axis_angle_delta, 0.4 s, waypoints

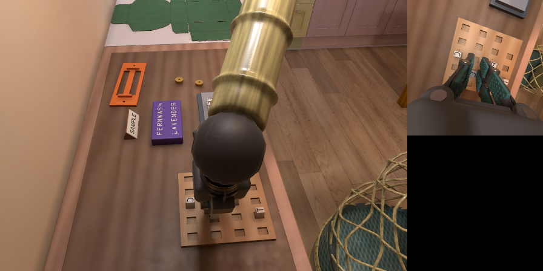R 661 270 65, 9 -33 -94, -97 -26 0, 15. Camera 630 606 555, 11 -71 -70, -99 -16 1

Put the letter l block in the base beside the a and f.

position: 0.3 -3.7 3.0; gripper: 1.0
